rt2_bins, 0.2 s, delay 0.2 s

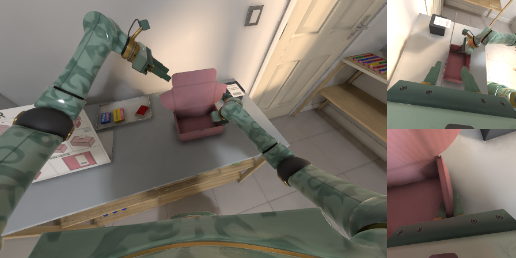R 598 -172 801, 49 8 -87, 17 -99 0, 9. L 615 66 1074, 11 -70 -70, -98 -18 2, 49. Base. Camera 141 -5 1356, 58 -4 -81, -8 -100 0

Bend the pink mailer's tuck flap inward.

0 128 128 128 128 128 128 255 129 128 128 128 128 128 149 128 128 128
